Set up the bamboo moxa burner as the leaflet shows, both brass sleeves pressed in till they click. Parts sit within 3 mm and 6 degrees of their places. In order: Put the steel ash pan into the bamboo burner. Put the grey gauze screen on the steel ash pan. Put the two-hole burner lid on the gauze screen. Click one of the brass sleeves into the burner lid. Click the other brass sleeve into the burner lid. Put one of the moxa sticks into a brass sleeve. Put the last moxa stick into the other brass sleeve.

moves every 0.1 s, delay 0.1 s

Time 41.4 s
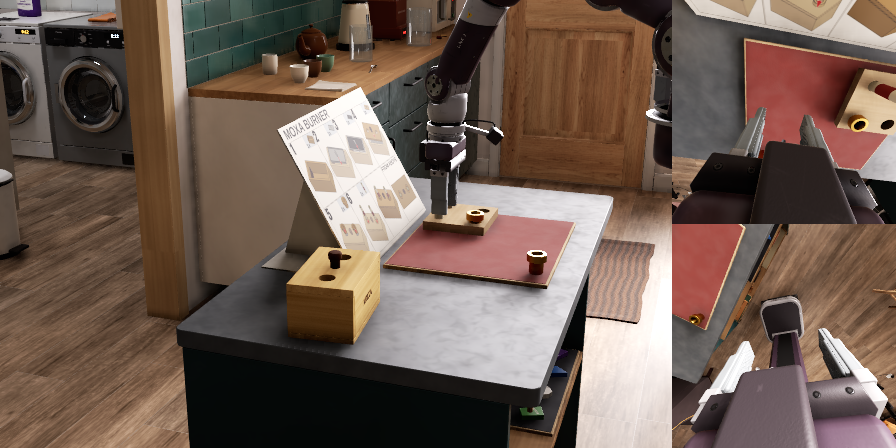C519 R657592664500600500592500538094e688479635 L551636664500600499541501591051e577522631

L526506544501502500503
L526506544501502500500
L526507543501503500500
L525509541501503500500
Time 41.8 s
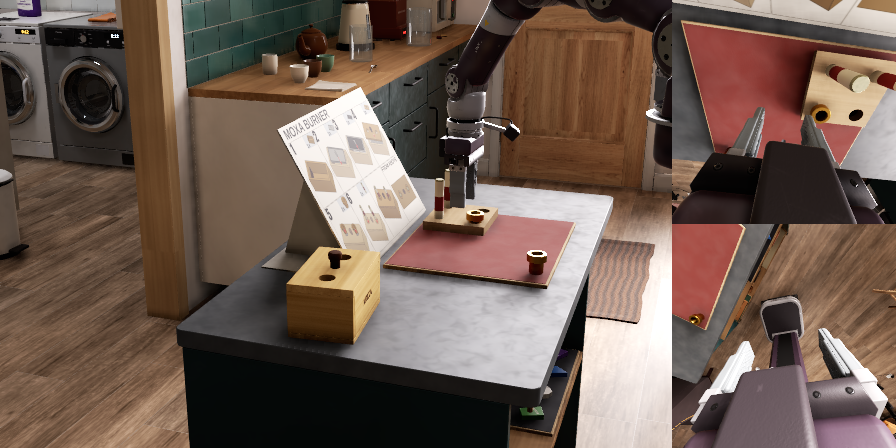C519 R657592664500600500592500538094e688479635 L563639683500600499544501590054e586530640

L520511533
L512513519
L505511508501500500503
L502506502
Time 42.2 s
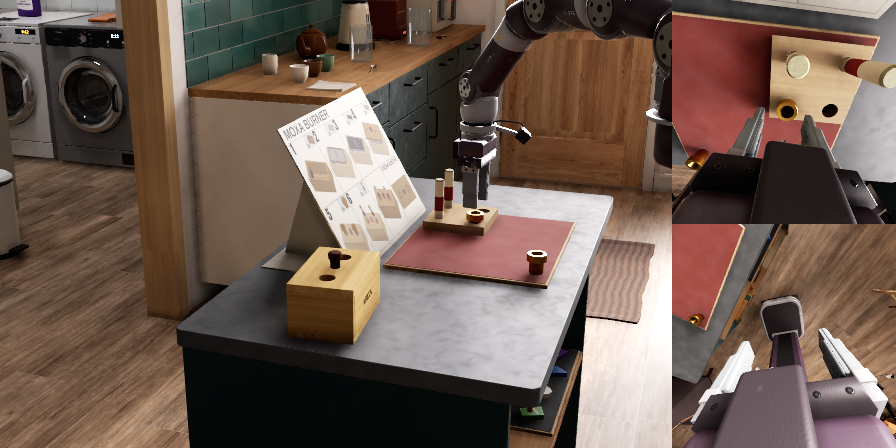C519 R657592664499600500592500538094e688479635 L570645694500600499546501589054e593541646

L501502500
hold
hold
hold
hold
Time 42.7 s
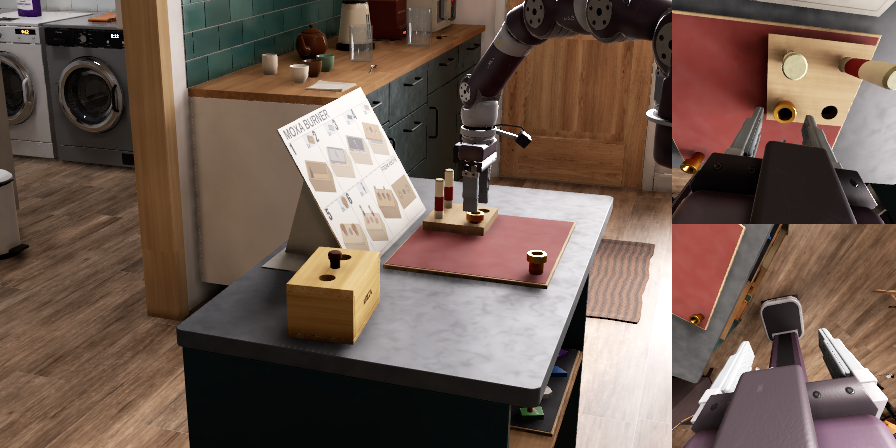C519 R657592664499600500592500538094e688479635 L570646695500600499546500589057e593543646

hold
hold
hold
L500499499
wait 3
L501506499501500500497
L501512500
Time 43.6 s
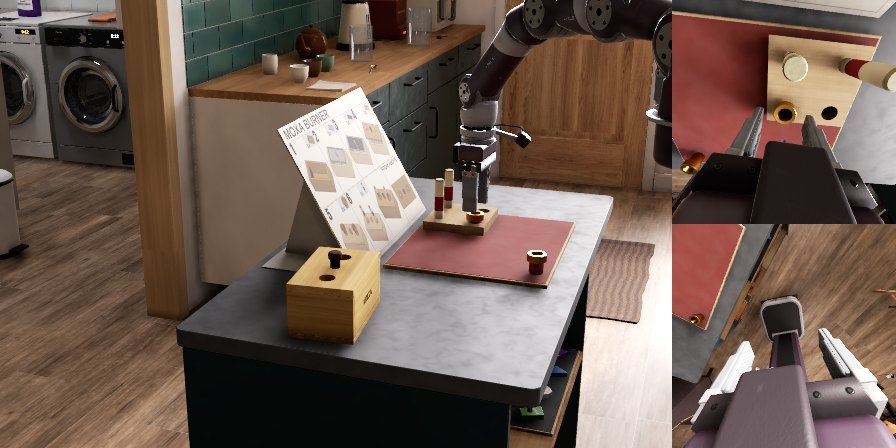C519 R657592664499600500592500538094e688479635 L570646695500600500546500589055e593544646

L501512500
L501508500
L501504499
L501501499500501501500
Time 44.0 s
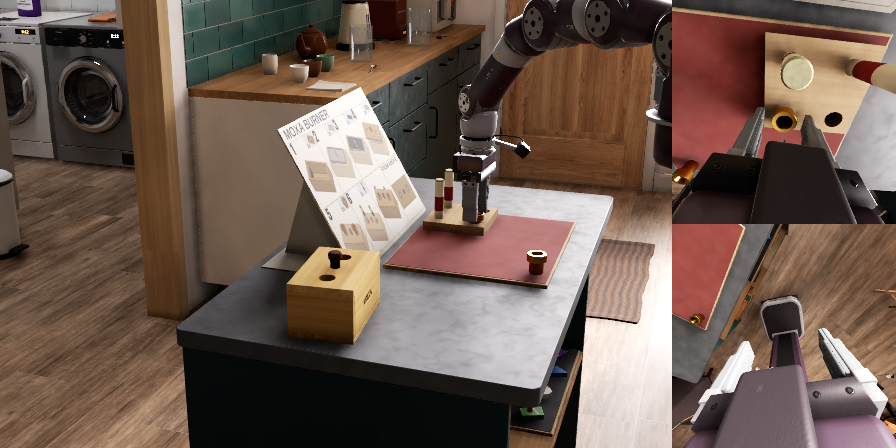C519 R657592664499600500592500538094e688479635 L570651695500600500546500589054e593548646

hold
L501499499500500500500
hold
L501499499500500500460
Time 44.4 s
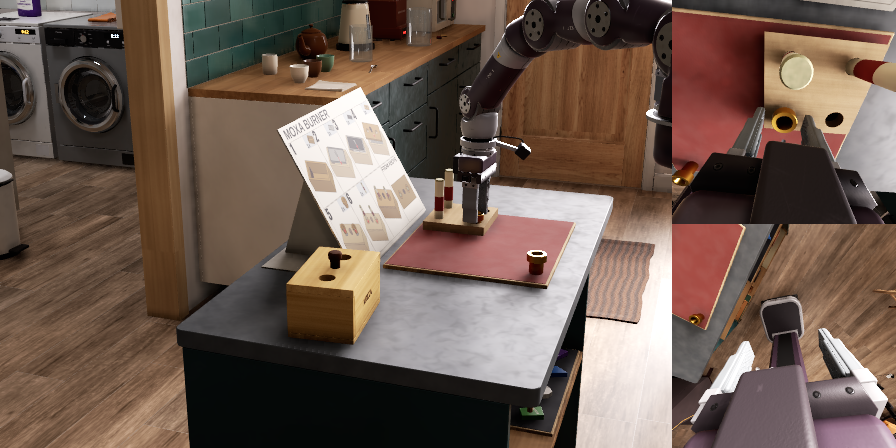C519 R657592664499600500592500538094e688479635 L570652695500600500547500588054e593549647

L501499499500500500460
L501498499500500500460
L500498499500500500490
L500499500500500500490
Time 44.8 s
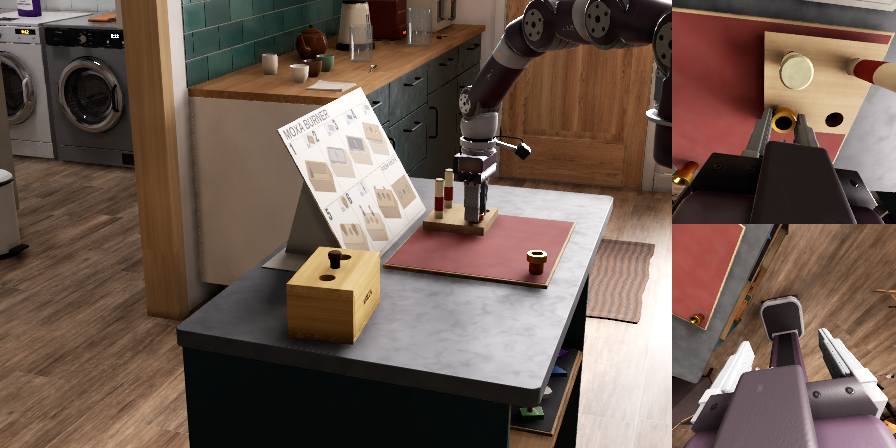C519 R657592664499600500592500538094e688479635 L570652695500600500547500588034e593549647

L501499499500500500490
hold
L501499499
hold
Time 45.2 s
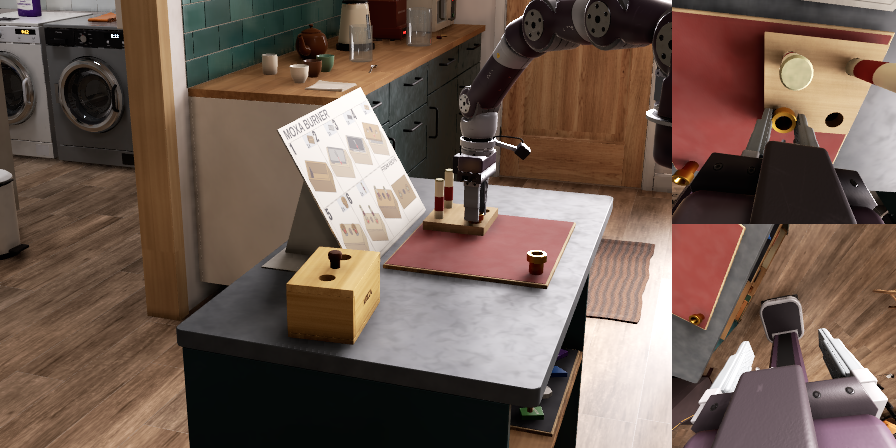C519 R657592664499600500592500538094e688479635 L570652695500600500547500588034e593549647

hold
hold
L501485499
L499472496
L492468484500502500500
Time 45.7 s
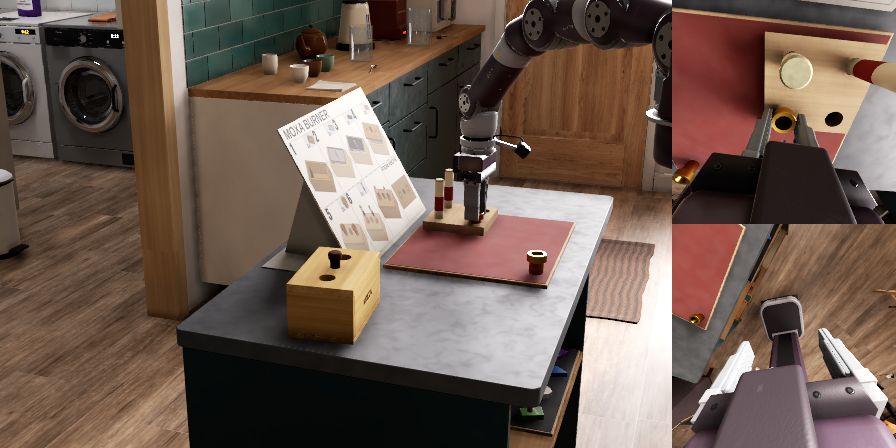C519 R657592664499600500592500538094e688479635 L570650695500600500547500588034e593547647

L484472471500505500500
L477479462500507500500
L473486456499507500500
L472490454499507500500
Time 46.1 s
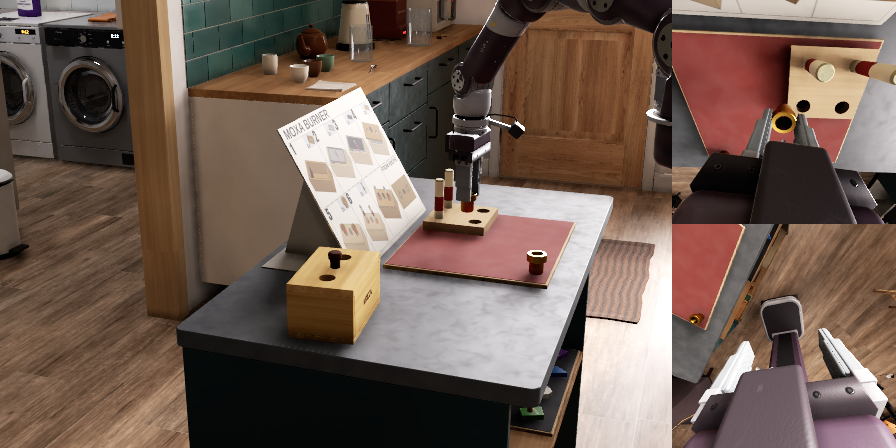C519 R657592664499600500592500538094e688479635 L563638685500600501552499585034e588531641

L472490455499508500500
L472490455499508500500
L472490455499508500500
L473490455499508500500
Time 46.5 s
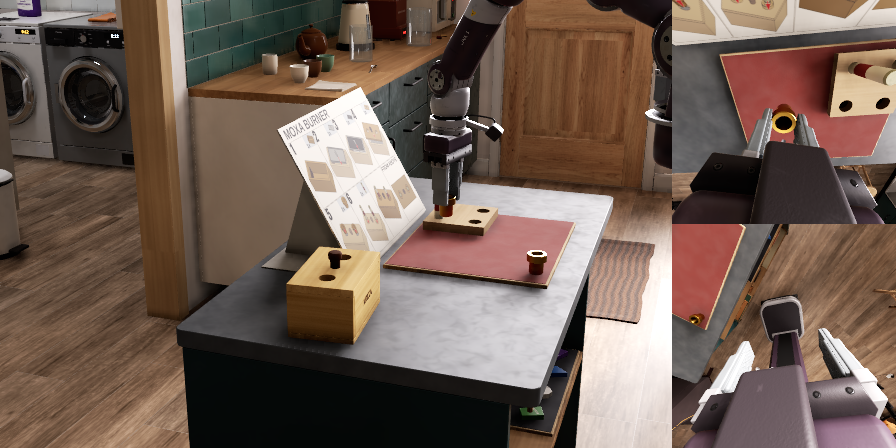C519 R657592664499600500592500538094e688479635 L550634666500600501562499579034e579522631

L473490454499508501500
L472490454499508501500
L473490455499507500500
L473490455499507500500
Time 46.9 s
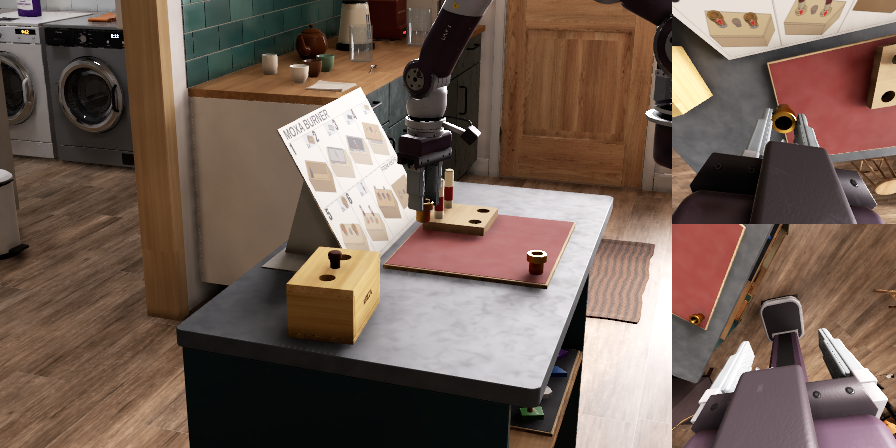C519 R657592664499600500592500538094e688479635 L537630647500600501571499570034e570517620

L473489455499508500500
L473489455499508500500
L473490455499508501500
L472490454499508501500
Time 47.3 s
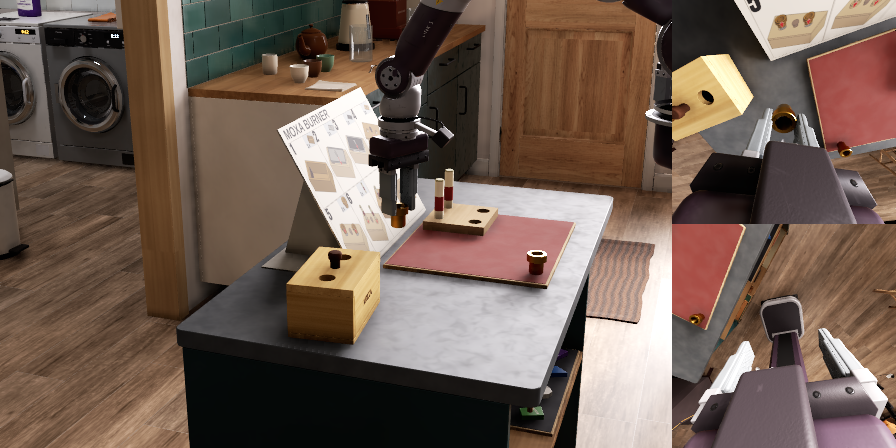C519 R657592664499600500592500538094e688480635 L524626629500600501579499562034e563514607

L472489455499508500500
L473490455499507500500
L473490455500508501500
L473490456500510501500
